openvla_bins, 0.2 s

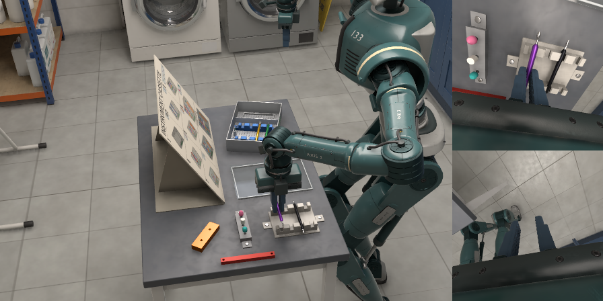R 214 -389 2178, 6 79 61, 17 -61 78, 26. L 135 147 1598, 5 80 59, 99 -12 8, 7. Base. Camera 1968, -5 -80 -60

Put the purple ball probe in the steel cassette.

128 128 128 128 128 128 61 123 102 135 130 132 132 0 128 128 128
